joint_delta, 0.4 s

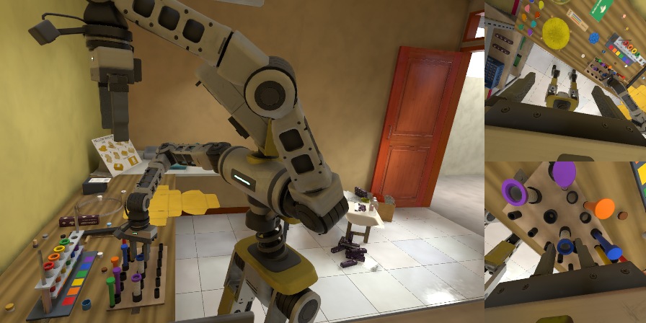R joints 64 73 -93 122 68 -72 9, 321 -297 88, -1 -1 -100, 69 -72 0, 38. L joints 150 -1 -137 43 -21 112 -149, 440 78 611, 0 0 -100, 0 -100 0, 110. Torso joints 460. Base. Camera 517 573 693, -55 -79 -27, -83 56 7

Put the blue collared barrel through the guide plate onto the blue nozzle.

R530503478505511498501481 L502504500511500493502500 T502 B500500500
